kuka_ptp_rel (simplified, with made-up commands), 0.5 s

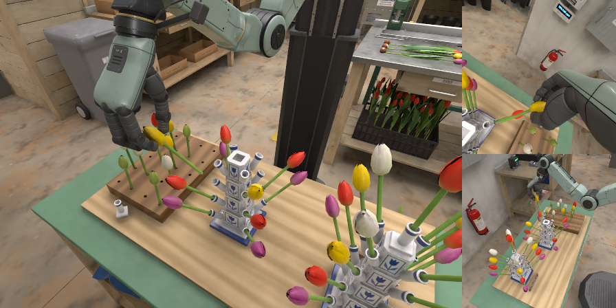R joints 18 45 79 6 -100 -8, 743 -177 1154, -20 5 -98, 97 -12 -21, 23, tips 20 36 148, 30 78 150, 8 78 149, -14 50 71. Torso joints 785. Camera 1029 113 1431, -68 -32 -66, -41 91 -2

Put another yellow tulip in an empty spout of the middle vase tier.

PTP_REL {A1 -0.06, A2 -0.12, A3 -1.37, A4 2.70, A5 0.28, A6 1.51}
GRIP(19.2)
